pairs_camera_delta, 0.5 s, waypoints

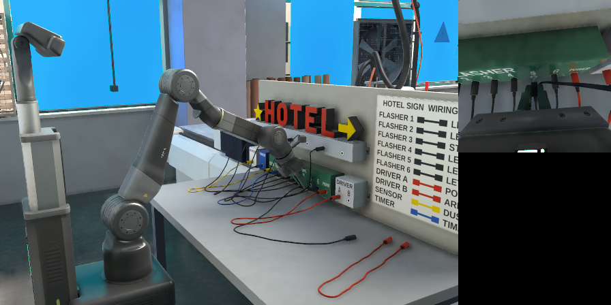R 267 113 1575, 53 73 42, 44 18 -88, 12. Base. Camera 1383, -2 -98 -21

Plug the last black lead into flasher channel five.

position x=+20 y=-5 z=+9 rotation rx=+0.6 ry=+0.2 rz=-0.7 grip=-12 | base forward=+0 left=+0 turn_left=+0.0
